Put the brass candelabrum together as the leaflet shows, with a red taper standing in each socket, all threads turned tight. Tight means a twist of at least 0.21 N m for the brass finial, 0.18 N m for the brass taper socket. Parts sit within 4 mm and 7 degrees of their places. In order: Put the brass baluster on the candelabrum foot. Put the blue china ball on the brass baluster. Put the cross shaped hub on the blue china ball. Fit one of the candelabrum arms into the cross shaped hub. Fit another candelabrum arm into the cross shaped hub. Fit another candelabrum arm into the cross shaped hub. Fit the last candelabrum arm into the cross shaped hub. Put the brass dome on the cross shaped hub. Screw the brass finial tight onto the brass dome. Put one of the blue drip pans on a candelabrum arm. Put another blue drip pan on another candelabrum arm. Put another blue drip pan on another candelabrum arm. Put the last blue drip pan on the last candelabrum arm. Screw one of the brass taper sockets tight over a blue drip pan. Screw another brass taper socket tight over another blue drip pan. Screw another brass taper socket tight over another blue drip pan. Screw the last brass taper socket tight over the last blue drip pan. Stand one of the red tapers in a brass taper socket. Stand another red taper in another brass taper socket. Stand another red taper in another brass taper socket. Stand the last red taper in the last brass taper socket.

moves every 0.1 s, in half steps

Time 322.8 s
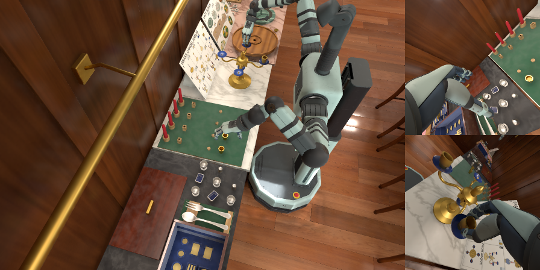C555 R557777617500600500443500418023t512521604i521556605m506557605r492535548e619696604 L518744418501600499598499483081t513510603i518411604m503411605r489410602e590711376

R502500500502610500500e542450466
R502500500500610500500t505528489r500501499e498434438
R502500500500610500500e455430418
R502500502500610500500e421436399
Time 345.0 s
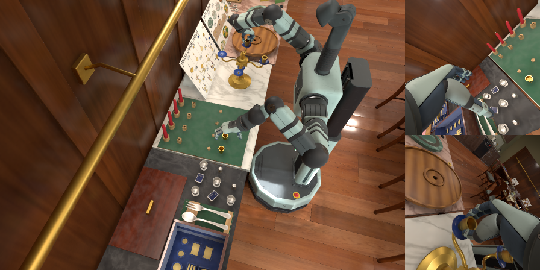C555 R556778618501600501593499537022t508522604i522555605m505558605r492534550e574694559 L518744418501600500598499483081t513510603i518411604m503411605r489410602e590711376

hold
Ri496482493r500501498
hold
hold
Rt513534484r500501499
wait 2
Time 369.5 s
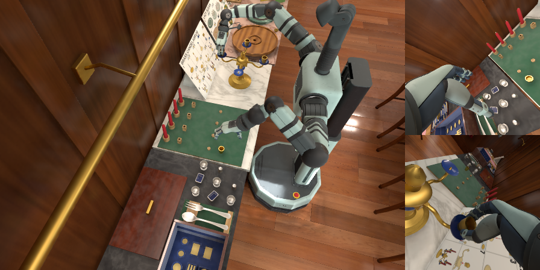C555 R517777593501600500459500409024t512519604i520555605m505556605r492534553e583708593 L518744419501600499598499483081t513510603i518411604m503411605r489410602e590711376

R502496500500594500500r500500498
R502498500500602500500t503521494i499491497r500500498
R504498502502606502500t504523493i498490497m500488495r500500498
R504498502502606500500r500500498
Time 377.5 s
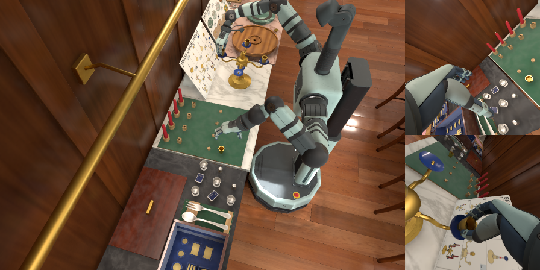C555 R517777593501600499433500426023t511520604i521555605m505556606r492534552e587701590 L518744419501600499598499483081t513510603i518411604m503411605r489410602e590712376

R504498502500608500500t504521494i498492497m500490496r500500498
R504500502502608500500t505523493i498490497m500488496r500500498
R504500500502606500500m499487495r500500498
R504500500500606500500r500500498
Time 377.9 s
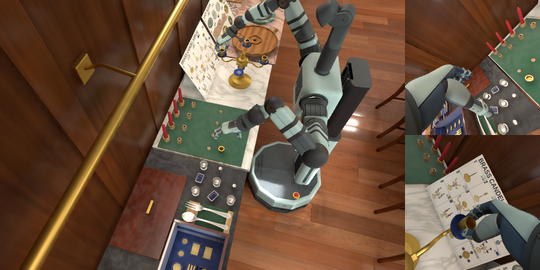C555 R517777594500600499400500498023t512521604i520556606m505556606r492534550e591685576 L518744418501600499598499483081t513510603i518411604m503411605r489410602e590711376

R504500500500608498500i498488496r500501498
R504500500500608498500
R504500498502606500500
R502500498502606500500t502522493r499501499
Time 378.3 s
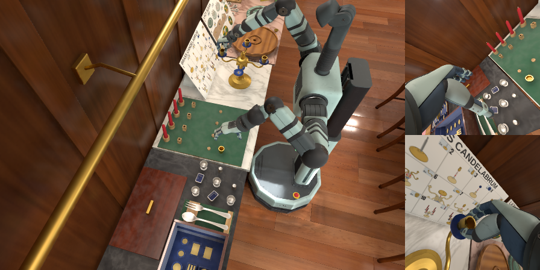C555 R518777594500600500429500571023t514521604i520556605m504556606r492535548e587682557 L518745418501600499598499483081t513510603i518411604m503411605r489410602e590711376

R502500498500608500500
R502500498500608500500t501519494i498489497m501490496
R502500500500608500500t500517495i498491497m501491496r500501499
R502500500500608500500t500516496m500491497
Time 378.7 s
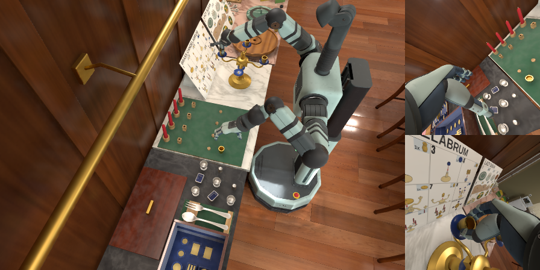C555 R518778595500600501503499600023t513520604i520556605m505556606r491536547e576691546 L518744418501600500598499483081t513510603i518411604m503411605r489410602e590711376

R502500500500608500500t501519494i498490497m500490496
R504500502500608500500t502521493m500489495
R504500500500606500500t503523493i498489497m500488495
R502500498500606502500e452622520
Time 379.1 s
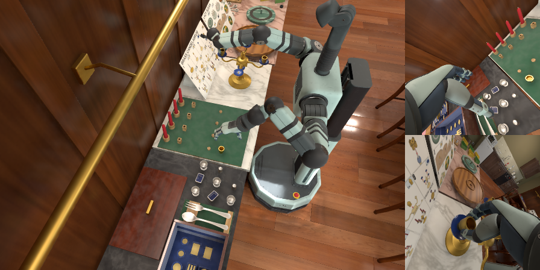C555 R517778594500600501575499566023t512520604i520556605m506556606r491537546e562712545 L518745418501600500598499483081t513510603i518411604m503411605r489410602e590711376

R502500498500600502500
R504498500500568498500t504522493m499487495e486566550
R504498502498536498500
R504498500498524500500
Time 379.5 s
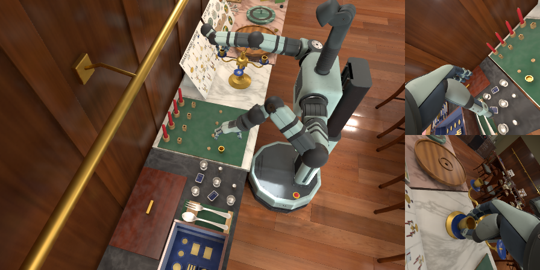C555 R517778594501600501597499526023t512521604i520556605m505556606r491537546e558726553 L518744418501600499598499483081t513510603i518411604m503411605r489410602e590711376

R504498500500522500500t503519494i499489497m500489496e502510528
R504498502500520500500t502515496i499491498m500491497
R504498502500518502500
R504498502500512502500i498491497m500490496
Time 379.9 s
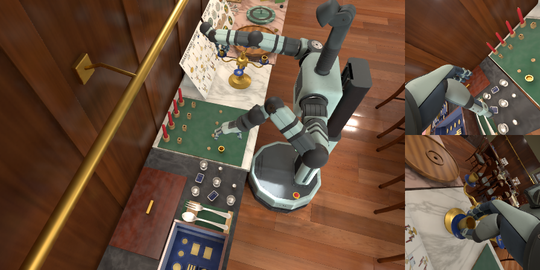C555 R517778594501600502599499511023t513521604i520557606m505556606r491537546e559728557 L518744418501600500598499483081t513510603i518411604m503411605r489410602e590712376

hold
Rt502518495i498490497m500489496
Rt503520494i499489497m500488496
Rt502516496i499491498m500491497
R504498502498498500500t501505499i499497499m500497499
Rt500499500i499500500m500500499e502494504
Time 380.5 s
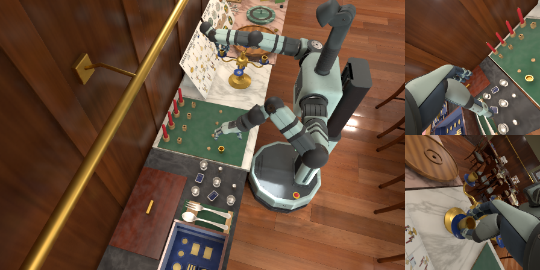C555 R517778594501600501599499511024t512520604i520557606m505557606r491537546e559729558 L518744418501600500598499483081t513510603i518411604m503411605r489410602e590711376

R502500500500498500500i500501500m500501500
Rt500499500i500501500
Rt500499500m500501500
Rt500497500i499502500m500502500
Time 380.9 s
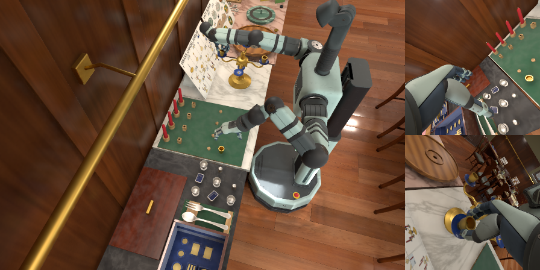C555 R517778594501600501599499512028t512519605i520559606m505559606r491537546e559728558 L518744418501600500598499483081t513510603i518411604m503411605r489410602e590712376

R504498502500494500500t500494500i499506499m500507499r500499502
R506498502500484500500t500493500i499510499m500510499r500499504
R506500500498450500500t500496500i500506500m500506499r500499504
R504498500498414500500r500499505
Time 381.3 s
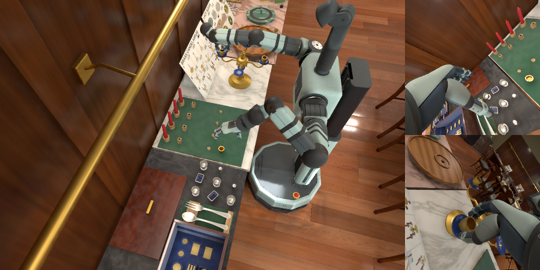C555 R517778595501600500596499529043t512512605i519567605m505567605r491536550e559723553 L518744418501600499598499483081t513510603i518411604m503411605r489410602e590712376

R504496498500396500500m500499500r500499504
R506496498500394500500r500499504
R504498502500394500500
R502500504500396500500
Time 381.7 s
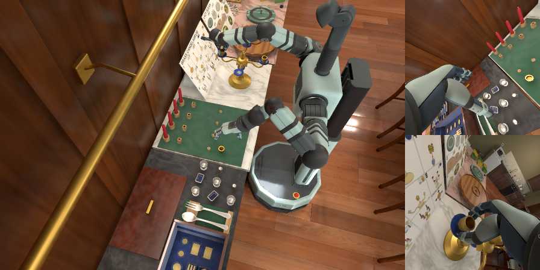C555 R518778594501600500546499589042t512512604i520567606m505567605r491534555e567703540 L518745418501600500598499483081t513510603i518411604m503411605r489410602e590712376

R502502502500396500500e548430494
R502500500500394500500
R502498502500394500500e546444524
R502498502500396502500
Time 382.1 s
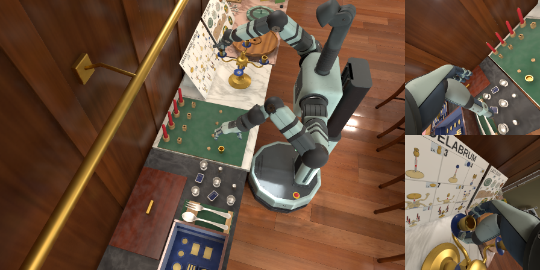C555 R518778594502600500469500595042t512512604i520567606m505567605r491534555e578689541 L518744418501600500598499483081t513510603i518411604m503411605r489410602e590711376

R502498502498396502500
R502498502498396500500
R500500504500396500500
R500500504500396500500
